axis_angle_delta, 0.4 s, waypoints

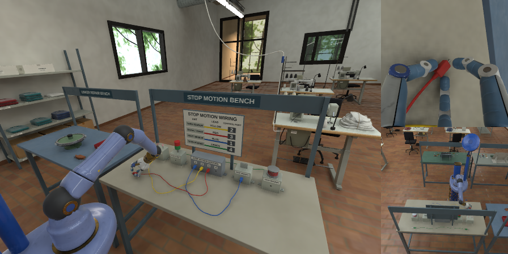R 561 163 880, -17 68 -71, 76 55 35, 29, tips 0 -21 145, 21 12 146, -20 12 146. Base. Camera -165 -641 1604, 83 41 -37, 42 -91 -5

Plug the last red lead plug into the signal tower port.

position: 0.1 0.1 -0.3; rotation: -0.03 -0.94 -0.34 0.3; gripper: 0.0; thumb: 0.0 2.0 -0.8; index: -2.6 -1.5 -1.4; middle: 2.6 -1.6 -1.4
base: 0.0 0.0 0.0
